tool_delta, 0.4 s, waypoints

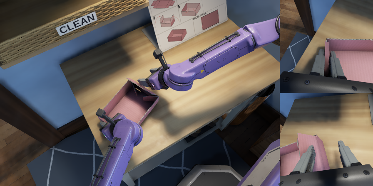R -9 717 462, -52 71 48, 71 5 70, 58. L -180 797 302, -52 72 45, 69 6 72, 15. Base. Camera 1618, -5 88 48, 100 5 0

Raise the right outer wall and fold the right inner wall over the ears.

R481476527502501503509 L496499504499503504492 B500500500
